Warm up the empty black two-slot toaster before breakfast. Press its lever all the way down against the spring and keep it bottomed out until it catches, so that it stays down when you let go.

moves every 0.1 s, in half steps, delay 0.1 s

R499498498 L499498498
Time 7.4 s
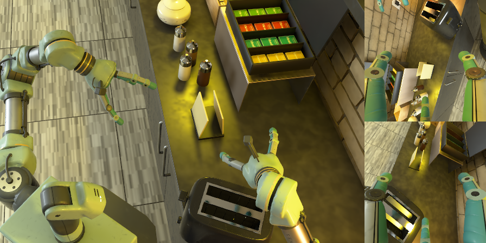C556 R568724375504568573600497497142t500418647i571541647m429541647e594737296 L487724421578561488454543422142t500582647i571459647m429459647e396738448

Lt500492503i496502502m504502502
Lt500463510i487506506m512507506
Lt500431507i467516510m532519510
Lt500410489i448526507m550529507
Lt500423476i459520504m539523504
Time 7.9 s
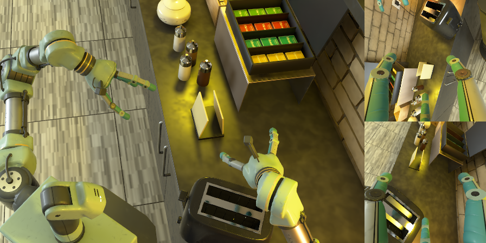C556 R568724375504568573600497497142t500418647i571541647m429541647e594737296 L487724421578561488454543422106t500546657i559465652m441466652e396737448

Lt500455479
R496496499
Lt500495496i492504498m508505498
Lt500506504i487510489m510506490
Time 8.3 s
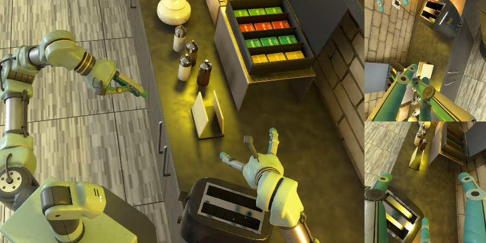C556 R568724375504568573600497497142t500418647i571541647m429541647e594737296 L487724421578561488454543422036t500472635i519484656m479488656e396737448

Lt500520512i494507473m508504474
Lt500526513i501504459m500499459
Lt500521508i510497464m496497466
Lt500519508m496496479
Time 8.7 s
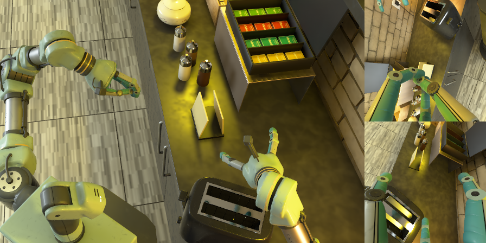C556 R568724375504568573600497497142t500418647i571541647m429541647e594736296 L487724421578561488454543422013t500480639i511496633m489496633e396737448

Lt500509503i502497492m498498489
Lt500504501i502498497m497498495
hold
L503506488500504500500
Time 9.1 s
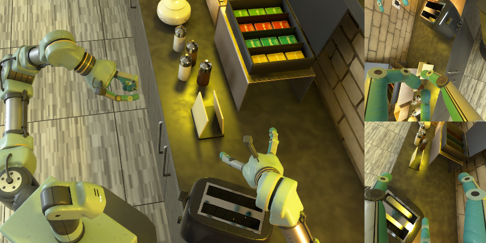C556 R568724375504568573600497497142t500418647i571541647m429541647e594736296 L487724421578561488454543422009t500498646i516491610m485492610e396737448

L515520473500510500500
L529540451500518500500
L543558434498524501500
L550568422498528501500
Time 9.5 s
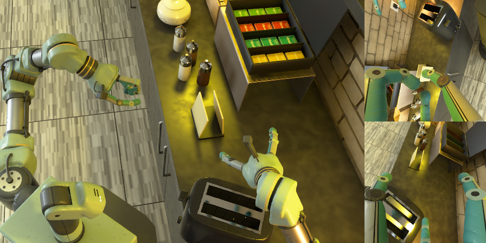C556 R568724375504568573600497497142t500418647i571541647m429541647e594736296 L489727418577561484450543425009t500500647i516490609m484491609e398739449

L554572416498530501500
L554572415498532500500
L554572415498532500500
L554574415498532501500
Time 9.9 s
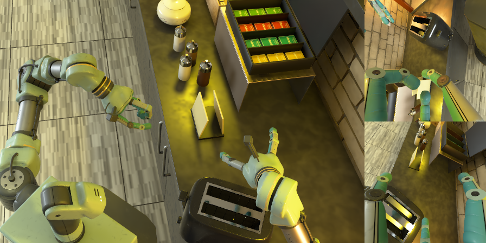C556 R568724375504568573600497497142t500418647i571541647m429541647e594736296 L498739405573562471438542433009t500500647i516490609m484491609e409747450

L554572415498532501500
L554574415498532501500
L552572414498532501500e589562483
L548566423498528500500
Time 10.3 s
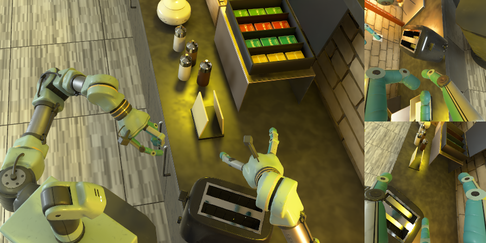C556 R568724375504568573600497497142t500418647i571541647m429541647e594736296 L507751390566562457427540445009t500500647i516490609m484491609e423755450

L538554437498522500500
L525534459500514500500
L510516478500508500500
hold
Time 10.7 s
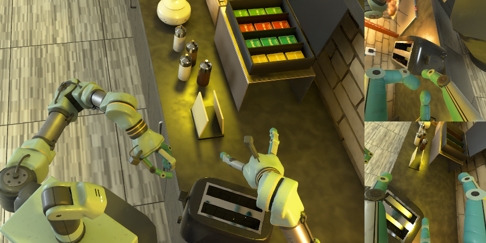C556 R569724375504568573600497497142t500418647i571541647m429541647e594736296 L515761379559562448420539456009t500500647i516490609m484491609e435763447

hold
L498498500
L498498500
R498498500
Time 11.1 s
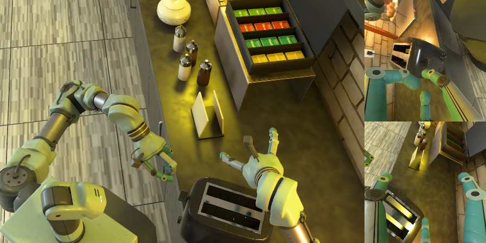C556 R568724375504568573600497497142t500418647i571541647m429541647e594736296 L515762378558562447419539457009t500500647i516490609m484491609e436764446

hold
L494496499
hold
L494494499
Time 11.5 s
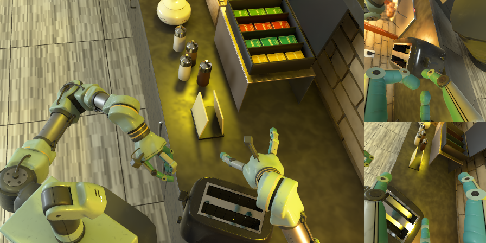C556 R569724375504568573600497497142t500418647i571541647m429541647e594736296 L515762378558562447419539457009t500500647i516490609m484491609e436764446

hold
hold
hold
L499500496
L515504481
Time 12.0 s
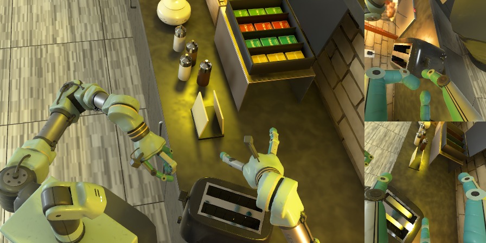C556 R569724375504568573600497497142t500418647i571541647m429541647e594736296 L515762378558562447419539457009t500500647i516490609m484491609e436763446

L531512465
L544524455
L542536455
L531550468
